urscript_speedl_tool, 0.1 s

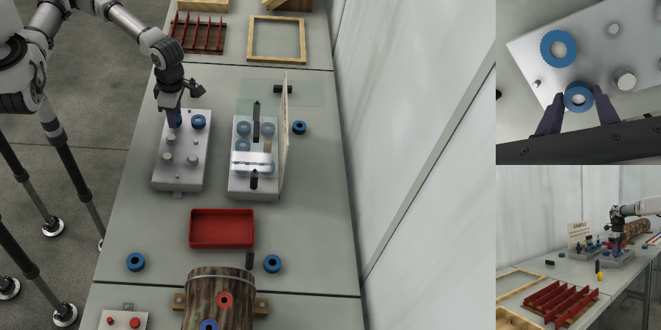R -173 901 880, -1 100 1, -15 1 -99, 41. Base. Camera 968, 3 78 62, 100 -4 0

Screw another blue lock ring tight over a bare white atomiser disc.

speedl(in_tool([0.003, 0.003, 0.002, 0.00, -0.01, 2.02]), a=5)
rq_move(178)
set_base([0.000, 0.000, 0.00])
